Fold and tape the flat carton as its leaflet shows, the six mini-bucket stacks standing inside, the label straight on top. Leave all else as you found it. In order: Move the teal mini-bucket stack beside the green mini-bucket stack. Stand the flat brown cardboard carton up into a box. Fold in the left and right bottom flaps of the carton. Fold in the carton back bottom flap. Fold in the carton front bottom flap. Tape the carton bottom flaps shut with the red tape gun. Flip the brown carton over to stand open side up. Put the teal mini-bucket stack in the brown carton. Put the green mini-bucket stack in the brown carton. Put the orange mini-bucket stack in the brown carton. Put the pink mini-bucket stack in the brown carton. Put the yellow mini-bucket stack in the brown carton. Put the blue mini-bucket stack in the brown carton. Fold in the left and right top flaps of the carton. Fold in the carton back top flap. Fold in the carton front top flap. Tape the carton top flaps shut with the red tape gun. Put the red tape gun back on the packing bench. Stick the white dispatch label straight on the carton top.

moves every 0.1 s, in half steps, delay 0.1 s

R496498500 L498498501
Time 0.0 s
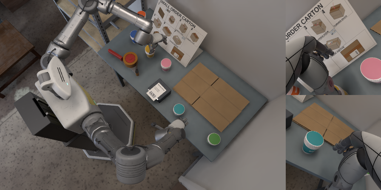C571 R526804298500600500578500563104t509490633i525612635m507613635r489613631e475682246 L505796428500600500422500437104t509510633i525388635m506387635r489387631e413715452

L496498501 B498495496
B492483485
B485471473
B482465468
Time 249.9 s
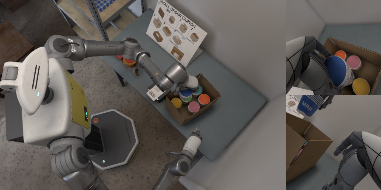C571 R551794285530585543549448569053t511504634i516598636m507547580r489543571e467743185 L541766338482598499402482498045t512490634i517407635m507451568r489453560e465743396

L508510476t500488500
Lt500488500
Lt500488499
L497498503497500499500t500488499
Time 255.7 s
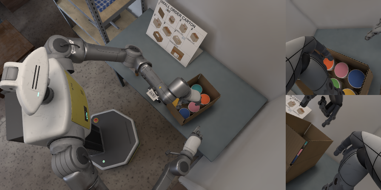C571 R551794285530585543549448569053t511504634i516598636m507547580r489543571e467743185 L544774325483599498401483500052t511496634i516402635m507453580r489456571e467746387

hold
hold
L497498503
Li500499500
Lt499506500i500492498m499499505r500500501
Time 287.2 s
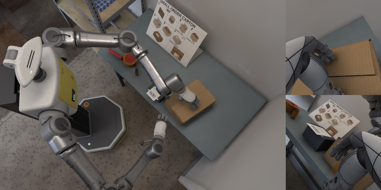C571 R505825309512590541525457587058t513514634i525587636m507588636r489588631e439754212 L547811336502600498413503550074t511494634i525405636m506404635r489404631e461745410

Le509446484
Lm501503500e508448476
Le507450467
Le503452463
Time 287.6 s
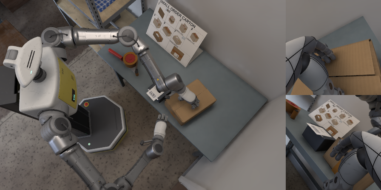C571 R505825309512590541525457587058t513514634i525587636m507588636r489588631e440753212 L547811336502600498413503550073t511494634i525405636m506404635r489404631e463730407

Le502462461
hold
L494514502m500503501
hold
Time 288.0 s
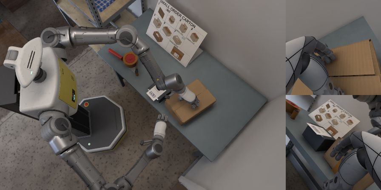C571 R505825309512590541525457587058t513514634i525587636m507588636r489588631e440754212 L547811336502600498413503549073t511494634i525405636m507404635r489404631e464720401

hold
R483498517498502501500
R467496536496504501500
R447494557494508502500 Lt501495500m499502500
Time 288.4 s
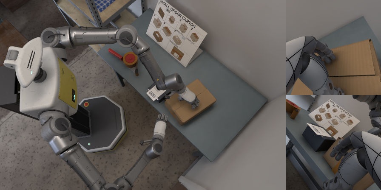C571 R504825311512590541526457587058t513514634i525587636m507588636r489588631e440754212 L547811336502600498413503549073t511494634i525405636m507405635r489404631e464720401

R434492573493508503500
R428490579493510503500
R426488580493510503500
R425490578493510505500
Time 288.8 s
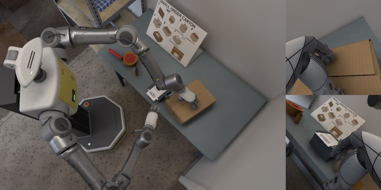C571 R491824324513593535532462587058t513514634i525587636m507588636r489588631e441754214 L547811336502600498413503550073t511494634i525405636m507404635r489404631e464720401

R428490579493508505500
R428490579493508505500
R428490579491510504500
R428490579491510504500e544532571
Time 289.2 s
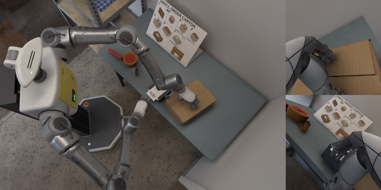C571 R475822341512595530540468586058t513514634i525587636m507588636r489588631e449756222 L547811336502600498413503550073t511494634i525405636m506404635r489404631e464720401

R426492580493508503500e544536580
R426492580493508503500
R428490579493510503500
R428490579491510504500
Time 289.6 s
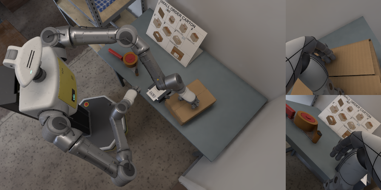C571 R460820357511597523547474585058t513514634i525587636m507588636r489588631e458765238 L547811336502600498413503550073t511494634i525405636m506404635r489404631e464719401

R430492580491510504500e526548623
R436490585491510504500e521542633
R445492590491508504500e513536634 Lt501496501
R454492593493506503500e506524633
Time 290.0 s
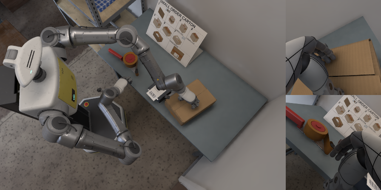C571 R445819374510598516554481582058t513514634i525587636m507588636r489588631e462776264 L547811336502600498413503550073t511494634i525405636m506404635r489404631e464720401

R462490596493504505500e502512628
R470490600491504505500e496504624
R475490602491504505500e490498619
R478492605493504505500e486492615
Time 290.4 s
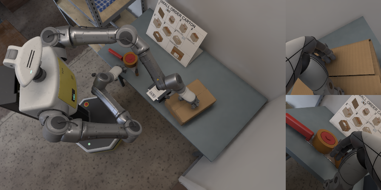C571 R436817394507599510558488581058t513514634i525587636m507588636r489588631e462780293 L547811336502600498413503550072t511493634i525405636m506404635r489404631e464719401

R480492604493502505500e482490608
R483490605494502507500e478480605 Lt500497500m500502501
R484492603494504507500e490448607
R488498603495504504500e502418604
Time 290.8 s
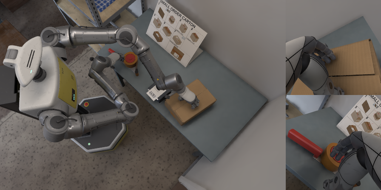C571 R431816417502600503560496580058t513514634i525587636m507588636r489588631e458777318 L546811336502600498413503550072t511493634i525405636m506404635r489404631e464719401

R494506596497502503500e501408596 Lt500498500
R504510578e495426571
R512512553e495452543
R510508526e498476518
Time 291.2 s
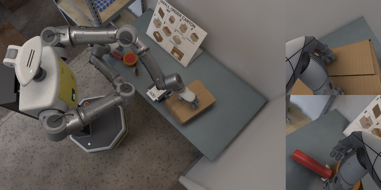C571 R429817437500600498561501579058t513514634i525587636m507588636r489588631e456760339 L546811336502600497413503549072t511493634i525405636m507404636r489404631e464720401

Lt500499500
Lm499502500
hold
hold
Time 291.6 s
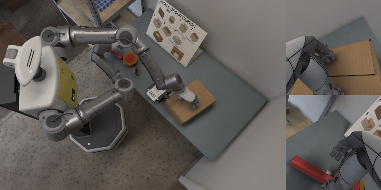C571 R430818440500600500561500579058t513514634i525587636m507588636r489588631e456757341 L547811336502600497413503549072t511493634i525405636m507405636r489404631e464720401

Lm499502500
R501500497
R502500495
Lt500499501
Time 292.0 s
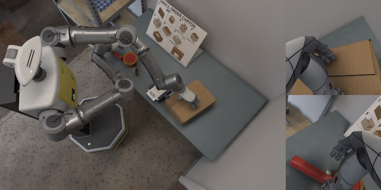C571 R431818440500600500561500579058t513514634i525587636m507588636r489588631e456757341 L546811336502600497413503549072t511493634i525405636m506405635r489404631e464720401

Lm500502500
Lt500500501
Lm500501500
R499508498e501494504
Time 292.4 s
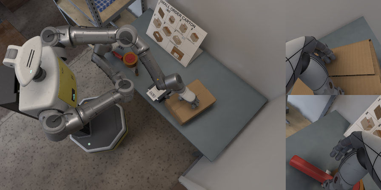C571 R431818440500600500561500579058t513514634i525587636m507588636r489588631e456757341 L547811336502600497413503549072t511493635i525405636m506405635r489404631e464719401

R499522498e501494504
R499540498e496510500 Lt500501499
R500554496e490526495
R500558496
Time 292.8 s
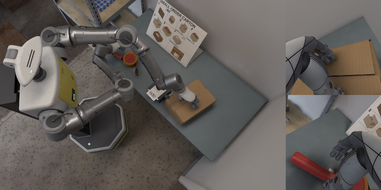C571 R431825440500600500561500579058t513514634i525587636m507588636r489588631e456758341 L547811336502600498413503549072t511493634i525405636m506405635r489404631e464719401

R501550497 Lm500501500
R499536498
R499524498
R499512498
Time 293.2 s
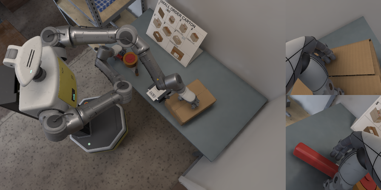C571 R431835439500600500561500579058t513514634i525587636m507588636r489588631e453764341 L547811336502600497413503549073t511493633i525405636m506405635r489404631e464720401

Lm501501501
R499500498
Rt500502500i500498500m500498500r500498500
Rt501505500i500495500m500495500r500495500 Lm500500501
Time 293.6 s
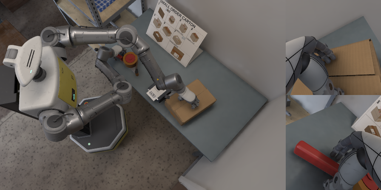C571 R431836439500600500561500579058t513514634i525587636m507588636r489588631e452765340 L547811336502600497413503549073t511493633i525405636m507405635r489404631e464720401

Rm500495500 Lt500501501
Rt501505500i500495500m500495500r500495500
Rt501504500i500494500m500495500r500495500
Rt501504500i500494500m500495500r500495500
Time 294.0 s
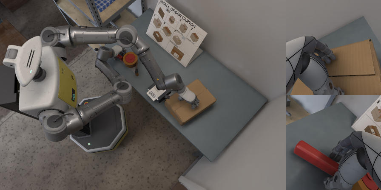C571 R431836439500600500561500579047t513519634i525582636m507582636r489583631e452765340 L547811336502600497413503549072t511493634i525405636m506405635r489404631e464720401

Rt501504500i500494500m500495500r500495500
Rt501504500i500494500m500495500r500495500
Rt501504500i500494500m500495500r500495500 Lt500502500m500499500
Rt501504500i500494500m500495500r500495500
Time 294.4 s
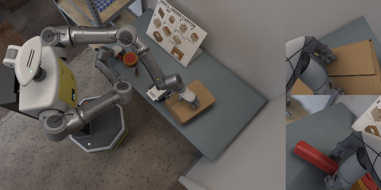C571 R431836439500600500561500579035t514524634i525574636m506575636r489576631e452765340 L547811336502600497413503549072t511493634i525405636m506405635r489404631e464720401

Rt501504500i500494500m500495500r500495500
Rt501504500i500494500m500495500r500495500
Rt501504500i500494500m500494500r500495500
Rt501504500i500493500m500494500r500495500
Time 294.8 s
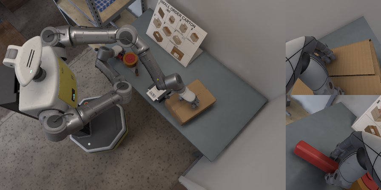C571 R431836439500600500561500579024t515529634i525567636m506569636r489570631e452765340 L547811336502600497413503549072t511493634i525405636m506405635r489404631e464719401

Rt501504500i500499499m500494500r500495500 Lt500503499
Rt500500499m500494500r500495500
Rt501508498i499493498m500498499r500493500
Rt502521494i498486496m500495497r500497499
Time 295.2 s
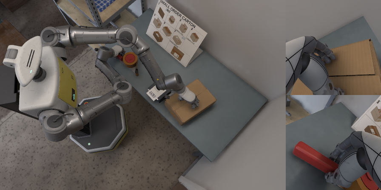C571 R431836439500600500561500579020t515529634i525565635m507564636r489565632e452765340 L547811336502600497413503549073t511494633i525405636m506405635r489404631e464720401

Rt504533488i497480493m499493495r500495498
Rt504536486i497481492m499492495r500494498
Rt504535486i497480492m499491496r500495498 Lm501498501
Rt504535487
Rt504534487r500494498 Lt500503501
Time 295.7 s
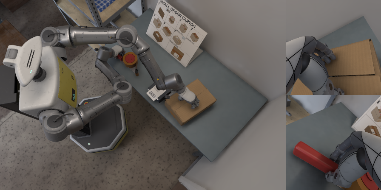C571 R431836439500600500561500579016t515531634i524563636m506564635r489564632e452765340 L547811336502600497413503549073t511494633i525405636m506405635r489404631e464720401

Rt504534486r500495498 Lm500498501
R501498497t504534486
R503486497504500505500t503534486 Lt500503500
R506474498508502510500t503534486i498479491
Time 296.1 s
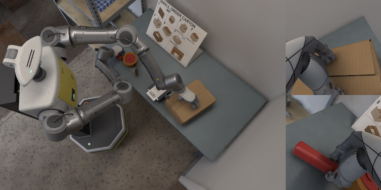C571 R431835439499600500561500579016t515531634i524563636m506564635r488564632e452765340 L547811336502600497413503549072t511493634i525405636m507405635r489404631e464720401

R512458498513504517500t503534487e526494468 Lm500498501
R516448498517506521500t503533487e532494460
R523442500521510522500t503533487e530496456 Lm500497501
R526446501521512522500t503533487m500491496e528492461
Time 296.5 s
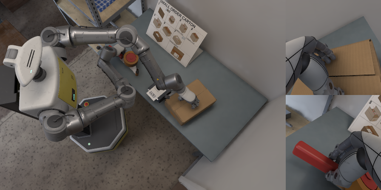C571 R433826440486598511564501577016t515531634i527563636m506564636r489565632e458764334 L547811336502600497413503549072t511493634i525405636m506405636r489404631e464720401

R529450502521514520500t503533487e528482468
R529454502520516518500t503533487e522490468
R530456501520516518500t503533487r500493497
R529458497520516518500t503533487 Lm500496500
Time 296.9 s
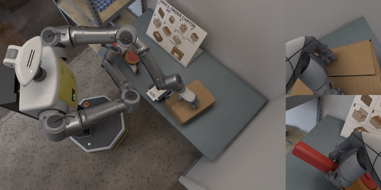C571 R439816441474593527572500569016t515531634i527563636m506564636r489565632e463762327 L547811336502600497413503549073t511494634i525405636m506405636r489404631e464720401

R529460493521518515500t503533487
R531462490521518515500t503533487
R532464488521518515500t503533487
R528466485523518515500t503533487i494478490e496534456
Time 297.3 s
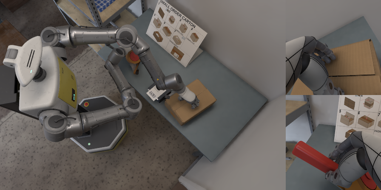C571 R445807441467583544580501560016t515531634i527563636m506564636r488565632e464767318 L547811336502600497413503549073t511493634i525405636m506404635r489404631e464720401

R527468481525518514500t503533487
R529468476524516512500t503533487
R527470470524514512500t503533487r500498499 Lt499504500
R528472466524514512500t502533487i504476490m501491496
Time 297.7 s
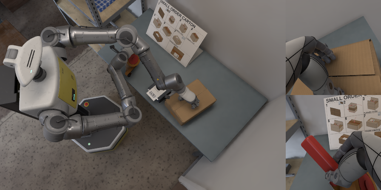C571 R452800437465570562587500549016t515532634i517564636m505563635r488560630e463775308 L547811336502600498413503549073t511493634i525405636m506404635r489404631e464719401

R525474460527512513500t502533487
R526478456528510513500t502533487i504475490 Lm501497501
R524480450528506513500t502533487
R522482451528502511500t501533487i502475489r500499500
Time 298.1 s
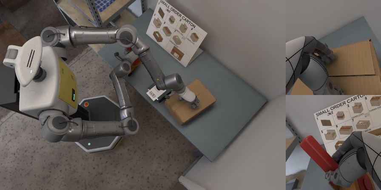C571 R457794429464553577591501542016t515531634i524564637m507563635r488562630e457786295 L547811336502600498413503549073t511494634i525405636m506404635r489404631e464719401

R514490469517502506500t501533487i494478490
Rt501533487
Rt501533487i499477490m499492496r500497499 Lt500503499
Rt501533487r500496499
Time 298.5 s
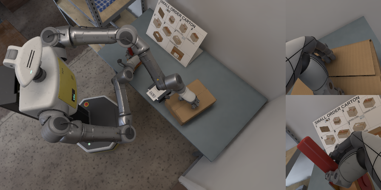C571 R460792424463543582591501541016t515531634i528563636m507563635r488563631e452792287 L547811336502600498413503549073t511494634i525405636m507404635r489404631e464720401

R501500497502500499500t502533487i493479491
R504498488507500502500t502533487i493479490
R507494478512500504500t502533487r501495498 Lm500497500
R497484469510500503500t502533487i494478490 Lt500502500
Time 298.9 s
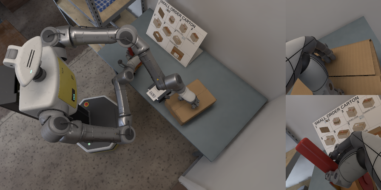C571 R461792422462540583591501541016t515531634i528563636m506563635r488563631e452793286 L547811336502600497413503549074t511494633i525405636m507404635r489404631e464720401

R485476461506500500500t502534487 Lt500501500
R486476437512498498500t502534487
R495478410518498497500t502534487 Lt500500501m500498501
R502480394523498498500t503534487
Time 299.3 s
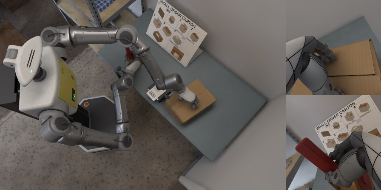C571 R459787411462534586591498541016t515530634i527562636m506563635r489563631e448796276 L547811336502600497413503549074t511494633i525405636m507403635r489404631e464720401

R503480392525496497500t503534487e452506392
R502482394525496497500t503534487e451500395
R503484396523496498500t503534487m500493497
R507484395523498498500t503534487
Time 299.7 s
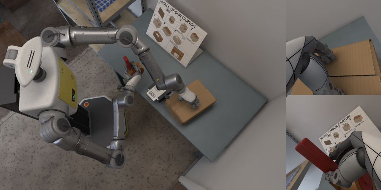C571 R460783388461519590590489542016t515530634i527562636m506563635r489563631e437798253 L547811336502600498413503549073t511494634i525405636m507404635r489404631e464720401

R512482397523498498500t503534487i494478490
R519484400517502500500t503534487 Lt500499500
R532484404509506501500t503534487
R543484406504510499500t503534487m500492496
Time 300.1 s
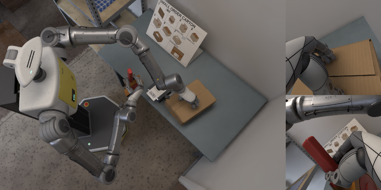C571 R463780366462508592591484539017t515530634i517564636m506562635r489559630e426795234 L547811336502600498413503549073t511494634i525405636m506404635r489404631e464720401

R551484410502512499500t503534487 Lm500499501
R553486409502512499500t502534487i504476489
R553484409502514499500t502534487
R553484409500514500500t502534487
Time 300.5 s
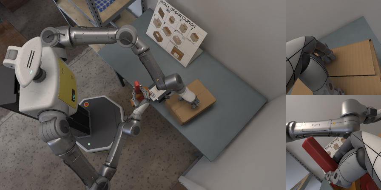C571 R475777346470507595593483531016t515530634i517564636m506562634r489559629e419787220 L547811336502600498413503549073t511494634i525405636m506404636r489404631e464720401

R553484411500512500500t501534487m500493497
R553484411502512499500t501534487
R553484411502514499500t501534487i504476489e478470470 Lm500499500
R556482412500514500500t501534487e483470472
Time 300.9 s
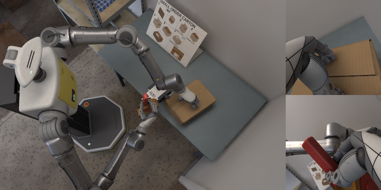C571 R486774327479507597596483522016t515530634i517564635m505562634r489559629e414777210 L547811336502600498413503549073t511494634i525405636m506404636r489404631e464720401

R559478415500514500500t500534487i503475489e491466476
R563470424502516499500t500534487
R568462431502520499500t500534487i501476489
R571456438500522500500t500534487i496483493r500496498
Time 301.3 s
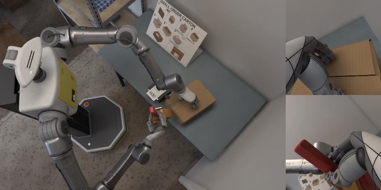C571 R500769309489507599598483512016t515529634i528560635m506562634r489563631e411770205 L547811336502600498413503549074t511494634i525405636m506404635r489404631e464720401

R575452443500522500500t500535487i494487495r499494498 Lt500498501
R579454455500520500500t500536487m500494497
R585458469502518499500t501536486i495484493r500496499
R593466492502514499500t501535487i495481492
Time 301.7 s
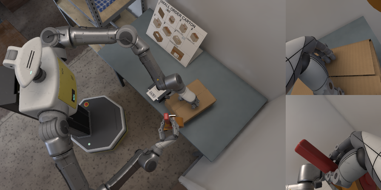C571 R517760298504508600599483498016t515530634i526562636m506562634r488561631e415766204 L547811336502600498413503549073t511494634i525405636m506404635r489404631e464719401

R599472511t500534487m500493497r501495498
R602476521499506498500t500534487
R599478524t500534487i498479491
R583480521500506500500t500534487i498478490r500497499
